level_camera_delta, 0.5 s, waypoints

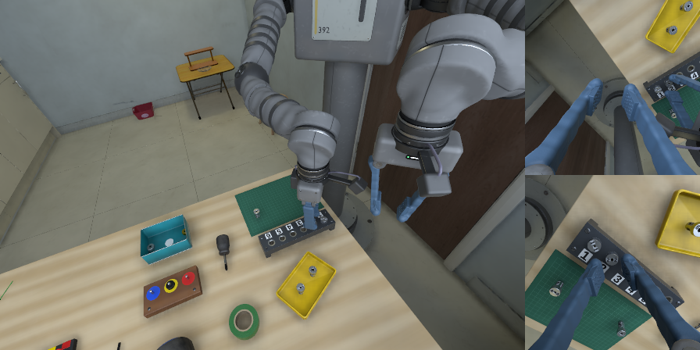R 62 502 357, 0 100 0, -32 0 -95, 24. L 189 367 269, 0 100 0, -91 0 41, 27. Camera 564, -9 69 72, 99 12 0

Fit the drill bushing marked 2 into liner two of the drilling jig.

R500441500500500500500 L500500500500501500500
